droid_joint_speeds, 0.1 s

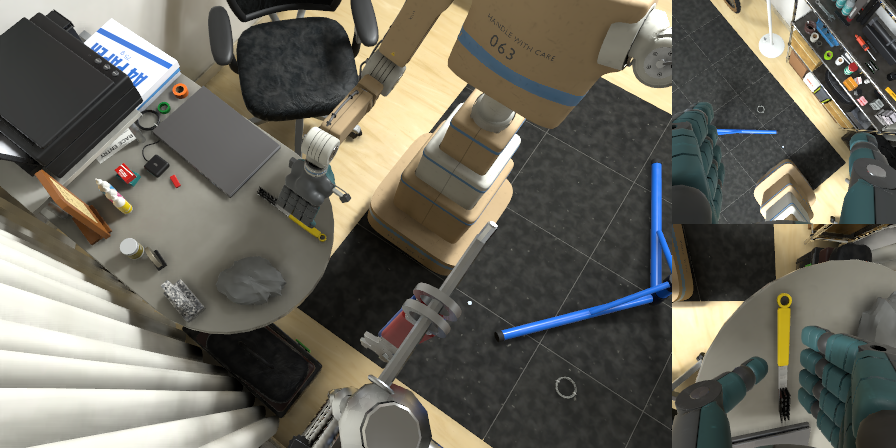R joints 24 11 87 10 -94 6, 586 -265 103, 25 -1 -97, 97 0 25, 38, tips 0 -34 180, 43 31 183, 14 31 183, -14 31 183, -43 31 183. L joints 29 126 87 -73 102 -37, 368 602 732, 29 30 -91, 80 -60 6, 156, tips 0 97 180, 43 -93 183, 14 -93 183, -14 -93 183, -43 -93 183. Torso joints 579. Camera 948 82 1350, -28 -19 -94, -60 80 2

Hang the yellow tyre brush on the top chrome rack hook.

[0.59, 0.09, -1.16, 0.24, 0.00, -0.03, 0.75, 0.000, 0.000, 0.000, 0.000, 0.000, 0.000, 0.000, 0.000, 0.000, 0.000, 0.000, 0.000, 0.000, 0.000, 0.000, 0.03, -0.02, 0.01, -0.02, 0.03, 0.01, 0.00, 0.000, 0.000, 0.000, 0.000, 0.000, 0.000, 0.000, 0.000, 0.000, 0.000, 0.000, 0.000, 0.000, 0.000, 0.000, 0.000]
